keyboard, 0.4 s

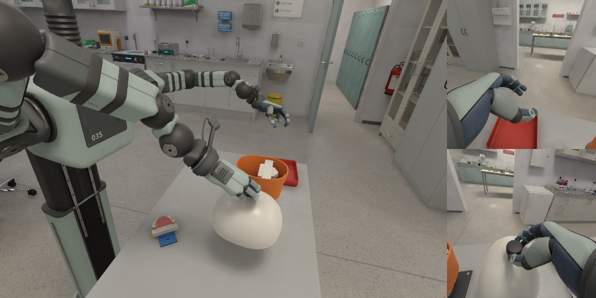R 71 340 442, 47 77 44, 69 0 -72, 24, tips 12 21 104, 20 58 105, 5 57 105, -8 36 46. L 238 346 868, 29 64 -71, -93 1 -37, 39, tips 13 -13 104, 20 -65 105, 5 -65 105, -8 -34 56. Base. Camera 1448, 2 47 88, 100 -4 0

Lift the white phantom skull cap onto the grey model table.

R> f86 e1 x14
